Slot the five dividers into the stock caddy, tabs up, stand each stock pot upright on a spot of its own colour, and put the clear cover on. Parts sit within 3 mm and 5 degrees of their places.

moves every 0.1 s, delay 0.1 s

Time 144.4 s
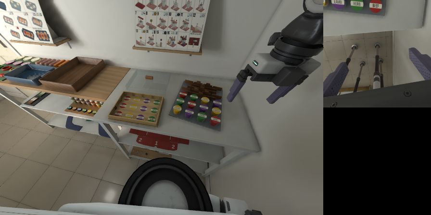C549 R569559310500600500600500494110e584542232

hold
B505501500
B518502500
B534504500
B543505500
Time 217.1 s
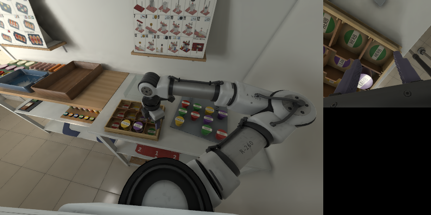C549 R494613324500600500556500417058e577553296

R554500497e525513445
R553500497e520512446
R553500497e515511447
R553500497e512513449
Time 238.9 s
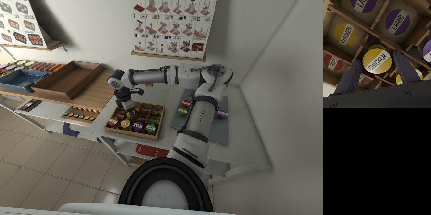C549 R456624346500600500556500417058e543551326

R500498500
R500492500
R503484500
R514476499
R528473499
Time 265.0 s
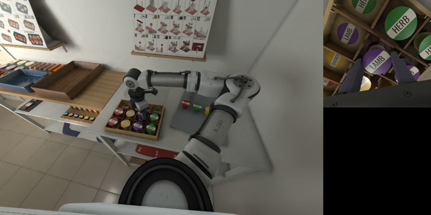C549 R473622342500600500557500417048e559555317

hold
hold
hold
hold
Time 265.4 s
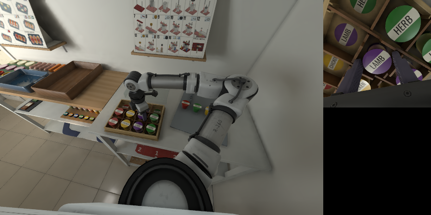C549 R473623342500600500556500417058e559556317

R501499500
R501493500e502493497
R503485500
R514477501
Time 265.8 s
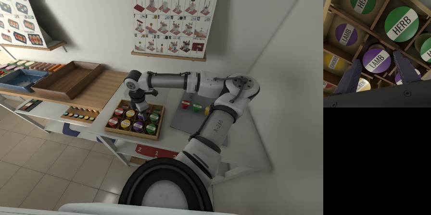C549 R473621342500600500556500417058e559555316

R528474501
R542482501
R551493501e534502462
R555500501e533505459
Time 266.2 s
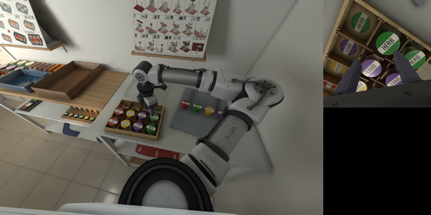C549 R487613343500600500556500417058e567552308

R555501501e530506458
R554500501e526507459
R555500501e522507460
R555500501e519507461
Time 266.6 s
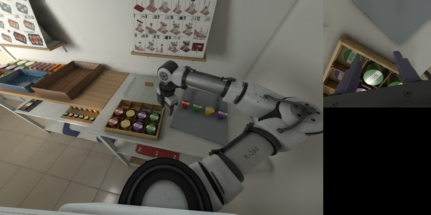C549 R510613344500600500556500417058e580555290

R555500501e516508463
R554500502e514507464
R554500502e510506469
R555500502e508505471
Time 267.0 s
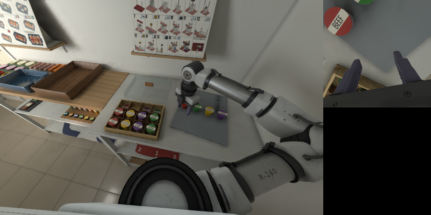C549 R533613344500600500556500417058e587558274

R555500501e506505474
R555500501e505505476
R555500501e504505479
R554499502e503504483
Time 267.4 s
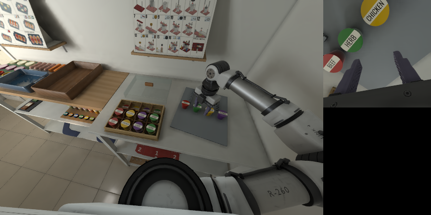C549 R556613345500600500556500417058e590560263

R554499502e502504487
R553500502e501502491
R549500501e501502493
R538499501e501503495
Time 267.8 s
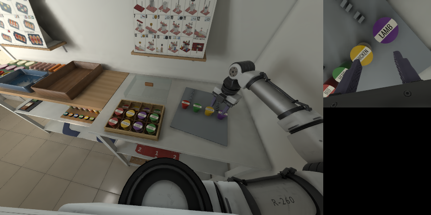C549 R579613346500600500556500417058e591562257

R525500500e500500499
R512500501e500500499
hold
hold
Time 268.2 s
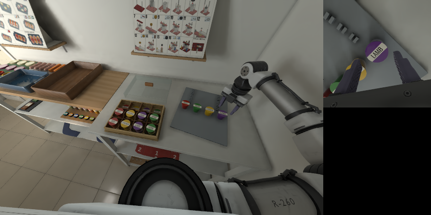C549 R588613346500600500556500417058e591563256

hold
R499506500
R500512500
R500519500
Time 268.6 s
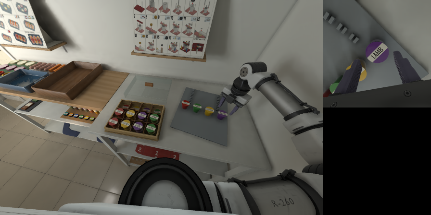C549 R588615346500600500556500417058e592564256

R500521500
R500518500
R500513500
R500506500e500500499
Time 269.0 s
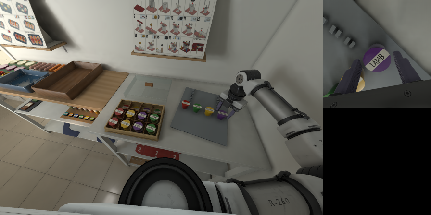C549 R588623346500600500556500417058e592568256

R500502500
hold
R500500500500500500488
hold
hold
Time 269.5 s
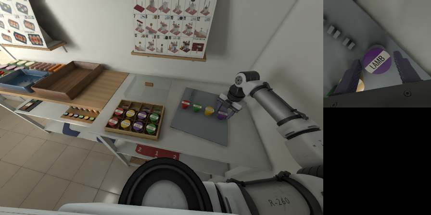C549 R588623346500600500556500417058e592568256

hold
R500499500
R500492500
R499482500
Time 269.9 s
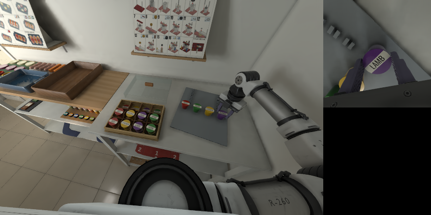C549 R588623346500600500556500417048e592568256

R494469500
R485461502e497479504
R469470504e497482507
R454486506e497489512
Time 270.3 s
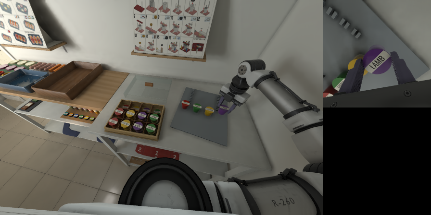C549 R584610346501600500556500417048e591563257

R446498507e497495516
R444501507e497496518
R444501507e496496522
R445501507e495495524
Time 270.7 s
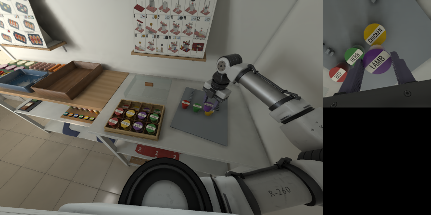C549 R561608349501600500556500417048e590559263

R445502507e493496528
R445502507e491495530
R444501508e489495533
R444501508e487495535
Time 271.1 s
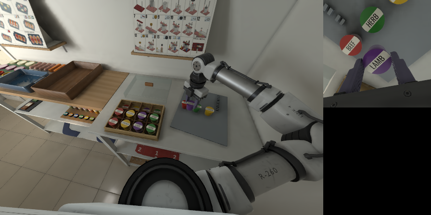C549 R538609352501600500556499417048e587556275

R445501507e485496536
R445502507e482495537
R445501507e478494538
R444501507e476495538
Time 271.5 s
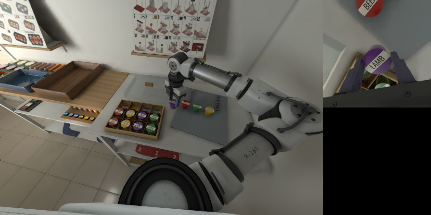C549 R514610355501600500556499417048e580554290

R445501507e473496538
R445501508e470497538
R446501508e468495535
R449501507
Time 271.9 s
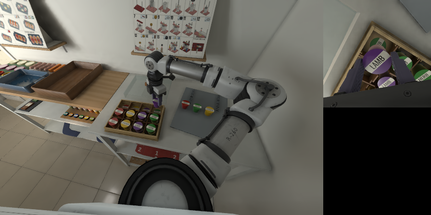C549 R488610358501600500556499417048e564552311

R461500505
R475500503
R489500501
hold
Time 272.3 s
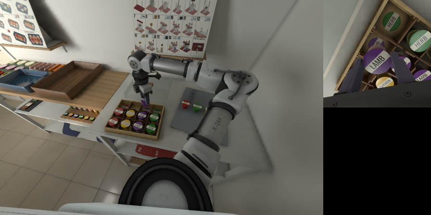C549 R477610360501600499556499417048e556551318

R500500500501500501500
hold
hold
R500507500
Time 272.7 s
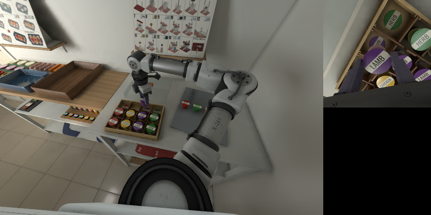C549 R476611360500600500556500417048e556552318

R501515500
R501524500
R500527500e500510503
R500523500
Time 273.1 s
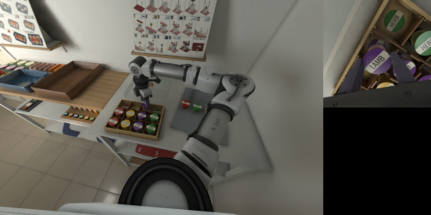C549 R477618360500600500556500417048e557555318

R500516500500500500510
R500508500
R500503500
hold
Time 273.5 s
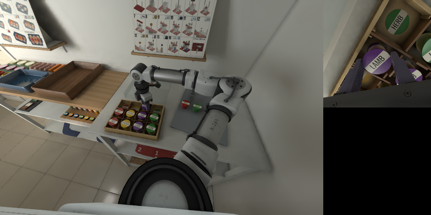C549 R476624360500600500556500417048e557558319

hold
hold
R500498500
R500492500
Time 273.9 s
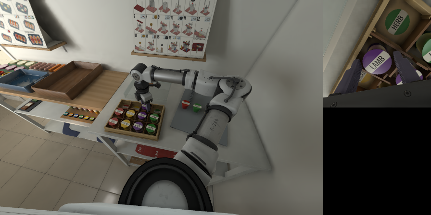C549 R476624360500600500556500417058e557558319

R502485500
R514477500
R527473500e517487481
R540481500e525491474
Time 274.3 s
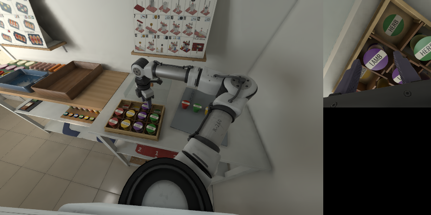C549 R480616360500600500556500417058e558555317

R549493499e529499470
R554500499e530505468
R554501499e528505467
R554500500e524504468
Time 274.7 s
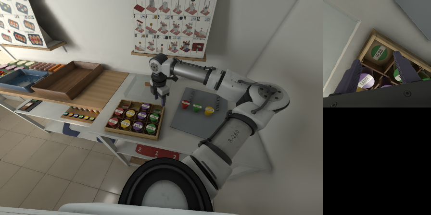C549 R501613360500600500556501417058e570554305

R554500500e522503467
R554500500e519504469
R554500499e517505470
R554500499e514505472
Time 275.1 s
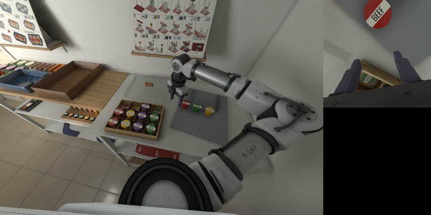C549 R523613360500600500556501417058e580556291

R553500500e512504474
R552500500e510505477
R548500500e508503480
R537500499
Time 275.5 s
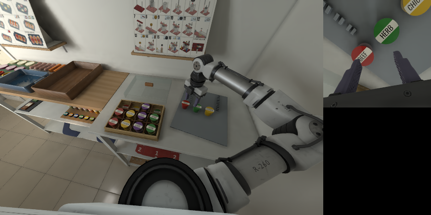C549 R546613360499600500556501417058e586558280

R524500500
R511500500
hold
R500500500
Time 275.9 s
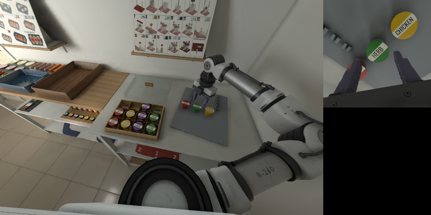C549 R554613359500600500556500417058e587559275

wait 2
R500505500
R500512500
R500518500
R500520500
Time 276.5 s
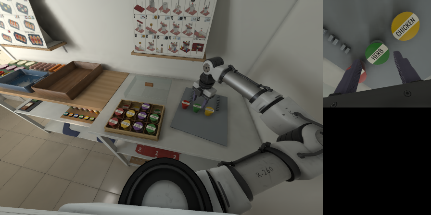C549 R554617359500600500556500417058e587561275

R500518500
R500513500e500503501
R500507500
hold
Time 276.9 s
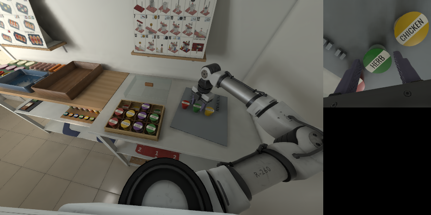C549 R554623359500600500556500417058e588564276

hold
R500500500500500500488
hold
hold
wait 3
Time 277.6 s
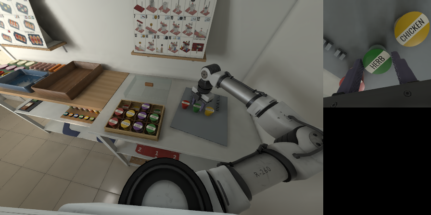C549 R554623359500600500556500417048e588564275

R500498500
R500492500
R499484500
R495471499
R489462499
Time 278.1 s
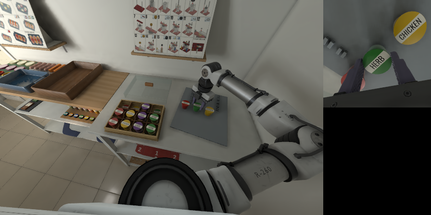C549 R554620359500600500556500417048e588563275

R473470499e493481510
R457485499e491485516
R448497498e490491521
R447501497e489495524
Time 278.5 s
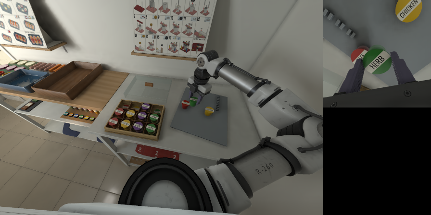C549 R544609359500600500556500417048e585556279

R447502497e488496526
R447503498e486497528
R446503498e483496530
R447503498e480494531
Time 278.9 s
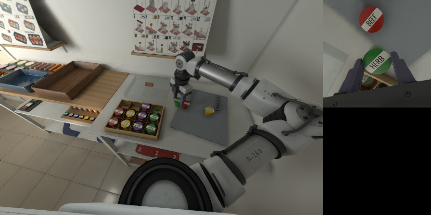C549 R521609358500600500556500417048e580554290

R449502498
R452502498
R464502498
R477501499
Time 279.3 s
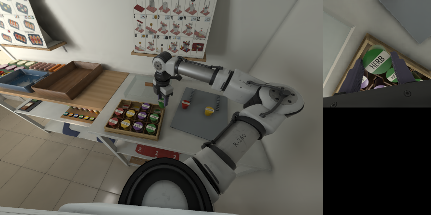C549 R500610357500600500556500417048e572552302

R489500499
hold
hold
hold
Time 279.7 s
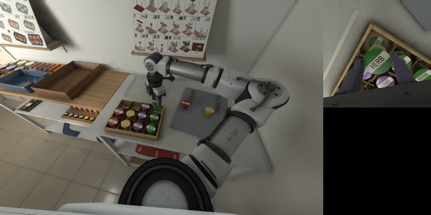C549 R493611356500600500556500417048e568552306

R500507501
R500515501
R500523501e500508503
R500526500e500509503
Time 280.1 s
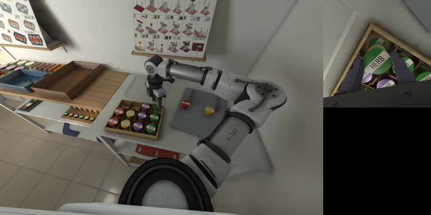C549 R493615357500600500556500417048e569553307

R500523500e500509503
R500516500500500500510
R501508500
hold
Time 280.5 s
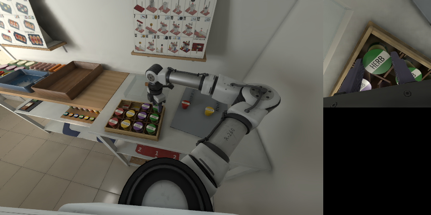C549 R493624357500600500556500417048e569557308

hold
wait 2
R500499500
R500493500
R502485500
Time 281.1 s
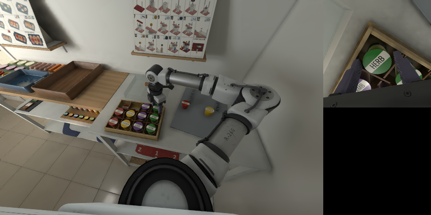C549 R494624357500600500556500417058e569557308

R514477499
R528475498
R541483498e519494471
R549493497e522499466
